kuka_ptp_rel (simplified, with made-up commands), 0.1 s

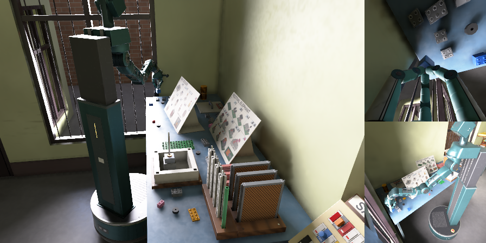R joints -19 47 60 -22 -68 -141, 679 168 864, 11 8 -99, -95 30 -8, 2, tips 0 -10 152, 9 5 152, -7 4 152. Torso joints 614. Base. Camera -1014 -1075 1565, 77 45 -44, 51 -86 -1

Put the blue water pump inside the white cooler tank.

PTP_REL {A1 0.00, A2 -0.09, A3 0.19, A4 0.01, A5 -0.08, A6 -0.03}
GRIP(1.5)
SET_torso({t1 8.5})
